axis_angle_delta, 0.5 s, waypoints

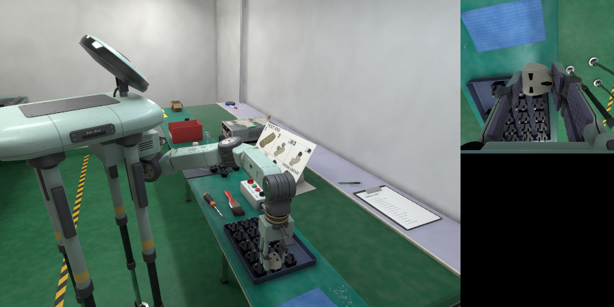R 286 -618 166, 1 0 -100, -90 43 -1, 40. Base. Camera -216 -995 781, 60 68 -41, 75 -66 0

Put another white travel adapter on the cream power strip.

position: 0.0 0.0 0.1; gripper: 3.1
base: 0.6 1.6 0.0
